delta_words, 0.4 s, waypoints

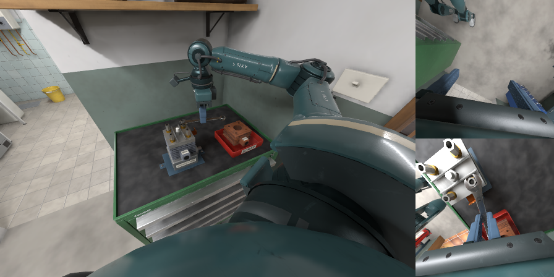R -18 289 432, 0 100 0, -16 1 99, 13. L -520 185 -158, 0 100 0, -70 0 -72, 110. Base. Head -46 42. Camera 460, 0 67 74, 100 0 0

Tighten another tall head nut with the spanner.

R right 1 up 1 near 23 tipnear 3 cw 7 close 12 L right 0 B500500500 E500500
